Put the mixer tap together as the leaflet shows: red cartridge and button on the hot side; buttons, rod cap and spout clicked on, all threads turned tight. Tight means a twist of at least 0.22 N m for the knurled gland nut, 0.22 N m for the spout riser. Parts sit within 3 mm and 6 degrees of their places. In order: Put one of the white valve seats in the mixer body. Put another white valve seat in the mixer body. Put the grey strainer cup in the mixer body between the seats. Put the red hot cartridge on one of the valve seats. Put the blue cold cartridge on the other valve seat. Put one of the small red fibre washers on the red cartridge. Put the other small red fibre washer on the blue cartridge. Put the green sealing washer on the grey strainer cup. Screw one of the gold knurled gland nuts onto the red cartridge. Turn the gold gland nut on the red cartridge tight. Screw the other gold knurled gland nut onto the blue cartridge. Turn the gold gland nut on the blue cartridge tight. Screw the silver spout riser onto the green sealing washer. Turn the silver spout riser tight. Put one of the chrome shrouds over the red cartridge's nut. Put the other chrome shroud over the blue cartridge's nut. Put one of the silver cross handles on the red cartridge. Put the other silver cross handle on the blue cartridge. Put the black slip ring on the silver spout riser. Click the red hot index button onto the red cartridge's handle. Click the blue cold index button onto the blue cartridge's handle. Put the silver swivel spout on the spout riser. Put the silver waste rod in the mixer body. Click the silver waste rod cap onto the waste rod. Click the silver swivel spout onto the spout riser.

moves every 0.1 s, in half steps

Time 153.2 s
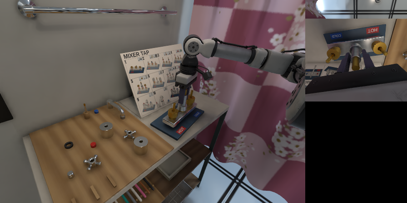C531 R535587393500600500443500418035e623538371

R500500500500388500500
R500500500500388500500
R500500500498388500500e500492502
R500500500498388500500
R500500500500388502500
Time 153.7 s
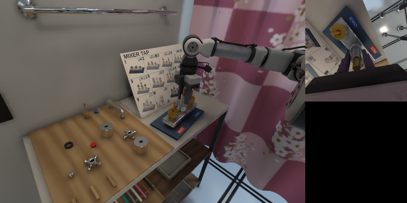C531 R535587393501600500550499414035e623536371

R500500500500388502500e502494498
R500500500500388502500
R500500500500386500500
R500500500500386500500e500496500
R500500502500388500500
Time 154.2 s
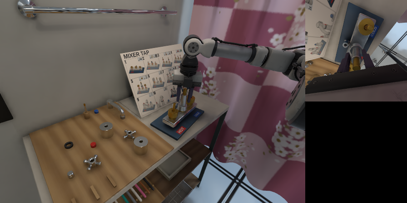C531 R535587393500600501600500500035e623535371

R500500500500388502500e502492498
R500500500498388502500
R500500500500412500500
R500500500500456500500
hold
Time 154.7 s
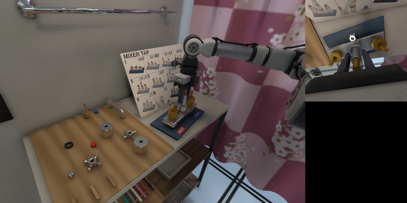C531 R535587393500600501569499573035e623534371

hold
hold
R498500500500500500464
hold
R500500500
hold
